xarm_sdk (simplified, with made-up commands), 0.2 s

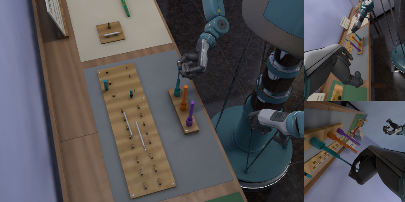R 346 -256 151, 83 -53 -17, 54 84 3, 0, tips 18 37 106, 19 52 108, 7 44 67. L 421 99 206, 0 0 -100, 0 100 0, 29, tips 16 -17 107, 16 -77 108, 6 -44 75. Base. Camera 1018 160 1097, -45 -35 -82, -62 79 0
right.set_servo_cartesian([346.0, -255.9, 151.2, 171.7, 80.0, 139.1])
right.set_gripper_position(0)
right.move_thumb(17.8, 37.3, 105.6)
right.move_index(19.2, 52.4, 107.6)
right.move_middle(6.5, 43.6, 66.8)
left.set_servo_cartesian([421.0, 99.3, 206.0, -180.0, 0.3, 179.8])
left.set_gripper_position(254)
left.move_thumb(15.7, -16.6, 107.0)
left.move_index(16.2, -76.8, 107.7)
left.move_middle(6.2, -43.8, 74.5)
base.move(0.0, 0.0, 0.0)

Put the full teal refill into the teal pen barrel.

right.set_servo_cartesian([346.0, -255.9, 121.1, 172.0, 79.8, 139.6])
right.move_thumb(18.0, 38.7, 104.8)
right.move_index(19.5, 50.5, 106.5)
right.move_middle(6.5, 44.1, 66.4)
left.set_servo_cartesian([421.1, 99.1, 205.8, -180.0, 0.3, 179.8])
left.set_gripper_position(258)
left.move_thumb(15.4, -15.9, 106.5)
left.move_index(16.4, -76.5, 107.7)
left.move_middle(6.3, -44.1, 74.0)
base.move(0.1, 0.1, 0.0)
